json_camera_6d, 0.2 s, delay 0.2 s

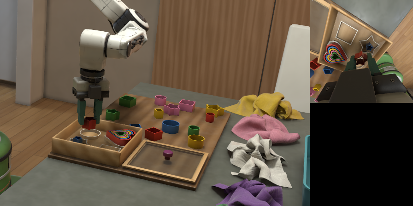R -191 47 1494, -11 94 32, -91 4 -41, 36. Base. Camera 643, 11 -94 -32
{"arm": {"position": [-0.191, 0.047, 1.494], "rotation": [0.396, 0.339, -0.853, -0.912, 0.037, -0.409], "gripper": 0.036}, "base": [0.000, 0.000, 0.000]}

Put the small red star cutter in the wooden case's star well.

{"arm": {"position": [-0.217, 0.058, 1.470], "rotation": [0.339, 0.335, -0.879, -0.935, 0.014, -0.355], "gripper": 0.033}, "base": [0.000, 0.000, 0.000]}
